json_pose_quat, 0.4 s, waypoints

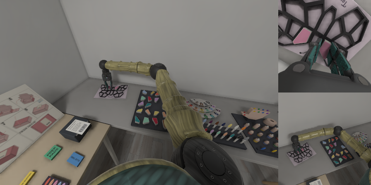R 922 -303 838, 0 1 -100, 43 90 0, 29. Base. Head -39 39. Camera 117 -54 1388, 61 -49 -62, -62 -78 0
{"arm": {"position": [0.922, -0.303, 0.838], "rotation": [0.002, -0.222, -0.975, -0.003], "gripper": 0.029}, "base": [0.000, 0.000, 0.000], "head": [-0.672, 0.674]}

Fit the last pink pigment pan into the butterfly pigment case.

{"arm": {"position": [0.922, -0.303, 0.832], "rotation": [0.003, -0.226, -0.974, -0.003], "gripper": 0.021}, "head": [-0.671, 0.674]}
